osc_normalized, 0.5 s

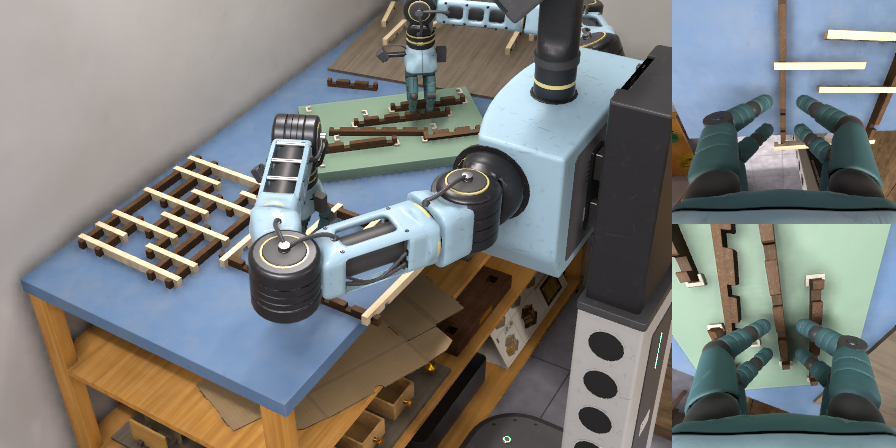R 494 -368 868, 1 0 -100, 59 -81 0, 26, tips 19 -21 131, 19 21 131, -19 21 131, -19 -21 131. L 383 212 922, 9 -6 -99, -1 -100 6, 24, tips 19 20 131, 19 -20 131, -19 -20 131, -19 20 131. Base. Camera -421 1205 1911, 48 -64 -60, -83 -56 -6

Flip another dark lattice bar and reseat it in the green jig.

[0.051, 0.352, -0.005, -0.008, 0.006, -0.158, 0.54, 0.000, 0.000, 0.000, 0.000, 0.000, 0.000, 0.000, 0.000, 0.000, 0.000, 0.000, 0.000, 0.001, 0.002, -0.001, 0.000, 0.000, 0.000, 0.57, 0.000, 0.000, 0.000, 0.000, 0.000, 0.000, 0.000, 0.000, 0.000, 0.000, 0.000, 0.000, 0.000, 0.000, 0.000]
